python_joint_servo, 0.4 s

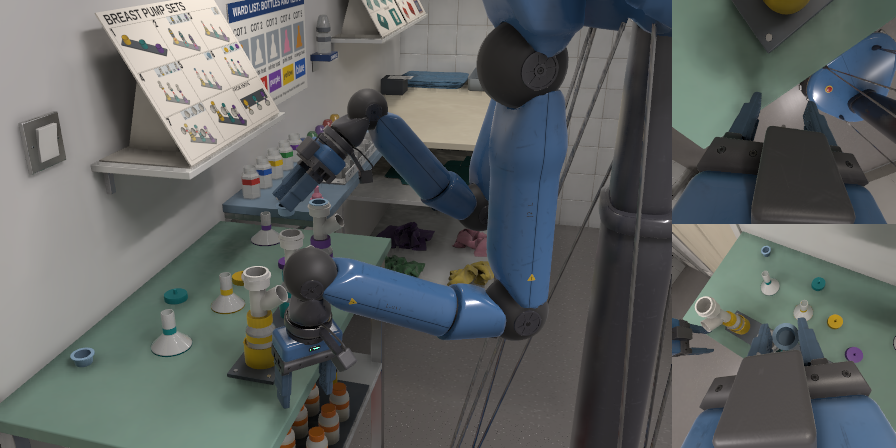R joints -30 8 132 5 -92 -5, 490 44 1050, 59 45 -67, 61 -79 0, 39. L joints 27 -9 122 10 -110 -69, 363 317 841, 12 -13 -98, -72 -70 0, 62. Torso joints 671. Base. Camera 44 1126 1485, 28 -88 -39, -95 -30 -2
right.servo_j([-0.522, 0.141, 2.300, 0.094, -1.609, -0.087])
right.gripper.move(0.039)
left.servo_j([0.470, -0.159, 2.130, 0.179, -1.912, -1.205])
left.gripper.move(0.062)
torso.move(0.671)
base.move(0.000, 0.000, 0.000)

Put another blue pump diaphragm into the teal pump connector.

right.servo_j([-0.639, 0.113, 2.272, 0.012, -1.545, -0.006])
right.gripper.move(0.034)
